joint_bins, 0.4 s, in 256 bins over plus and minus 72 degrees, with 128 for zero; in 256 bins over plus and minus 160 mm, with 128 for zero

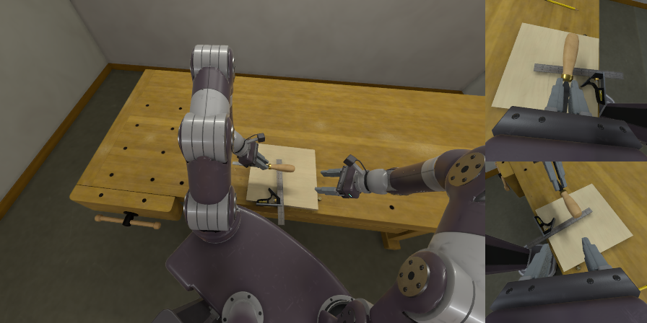R joints -8 33 22 104 67 46 26, 405 13 194, -10 66 -75, 97 22 6, 60. L joints 38 36 28 117 84 43 -1, 363 232 133, 35 -58 -73, -86 -51 0, 15. Torso joints 857. Camera -5 45 837, 40 32 -86, 63 -77 0

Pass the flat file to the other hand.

128 131 127 126 126 130 135 163 99 130 123 123 123 129 139 1 128
